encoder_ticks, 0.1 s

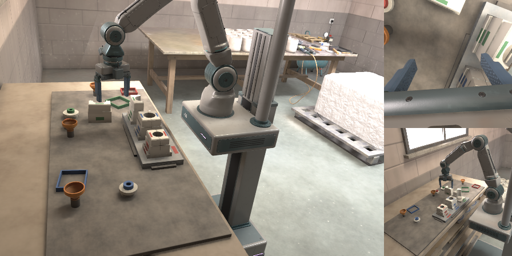R joints 6 18 9 112 -3 51 74, 505 15 156, 0 0 -100, -94 -35 0, 102. Torso joints 528. Base. Camera 698 1132 614, -38 -81 -45, -92 38 10
2117,2247,2154,3318,2009,2628,2894,102,528,0,0,2048

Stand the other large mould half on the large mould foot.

2145,2288,2094,3269,2030,2634,2991,102,528,0,0,2048
